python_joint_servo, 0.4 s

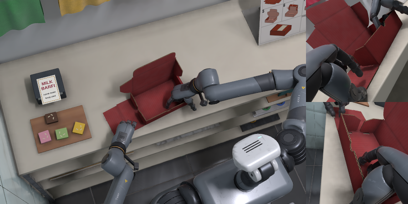R joints 60 61 -80 121 69 -43 26, 455 -38 22, -25 2 -97, 59 80 -14, 69, tips 17 -13 122, 29 101 125, 6 44 75, -13 40 67. L joints -17 73 -29 128 18 -5 30, 445 196 24, 35 -29 -89, -67 59 -46, 9, tips 17 -29 123, 25 -66 125, 6 -44 75, -13 -40 66. Torso joints 670. Base. Camera -21 435 1779, 29 -20 -94, -42 -90 6
right.servo_j([1.043, 1.068, -1.404, 2.116, 1.205, -0.757, 0.461])
right.gripper.move(0.069)
right.move_thumb(0.017, -0.013, 0.122)
right.move_index(0.029, 0.101, 0.125)
right.move_middle(0.006, 0.044, 0.075)
right.move_ring(-0.013, 0.040, 0.067)
left.servo_j([-0.291, 1.269, -0.499, 2.237, 0.311, -0.091, 0.522])
left.gripper.move(0.009)
left.move_thumb(0.017, -0.029, 0.123)
left.move_index(0.025, -0.066, 0.125)
left.move_middle(0.006, -0.044, 0.075)
left.move_ring(-0.013, -0.040, 0.066)
torso.move(0.670)
base.move(0.000, 0.000, 0.000)

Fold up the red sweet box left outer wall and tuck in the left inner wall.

right.servo_j([1.061, 1.012, -1.441, 2.062, 1.237, -0.832, 0.459])
right.gripper.move(0.054)
right.move_thumb(0.017, -0.013, 0.121)
right.move_index(0.028, 0.090, 0.127)
right.move_middle(0.006, 0.044, 0.074)
left.servo_j([-0.285, 1.292, -0.486, 2.256, 0.325, -0.105, 0.540])
left.gripper.move(0.014)
left.move_thumb(0.017, -0.025, 0.124)
left.move_ring(-0.013, -0.041, 0.067)
torso.move(0.668)
